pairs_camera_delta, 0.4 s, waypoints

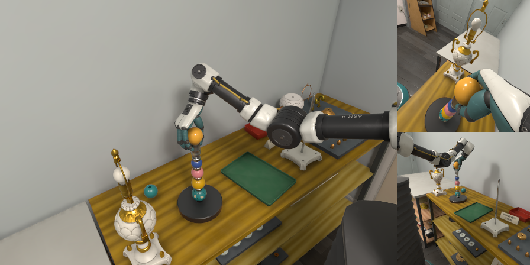R -14 41 893, 22 90 39, -78 40 -48, 25, tips 14 25 124, 24 66 125, 5 65 125, -10 42 56, -22 42 51. Base. Camera 855, -6 -81 -58

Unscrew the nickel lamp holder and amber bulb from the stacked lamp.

position x=+1 y=-1 z=+1 rotation rx=+1.2 ry=+24.5 rz=+17.3 grip=+18 thumb thumb_x=+0 thumb_y=-9 thumb_z=+0 index index_x=+0 index_y=+10 index_z=+0 middle middle_x=+0 middle_y=+12 middle_z=+0 ring ring_x=+0 ring_y=-2 ring_z=+2 little little_x=+0 little_y=-1 little_z=+1 | base forward=+0 left=+0 turn_left=+0.0
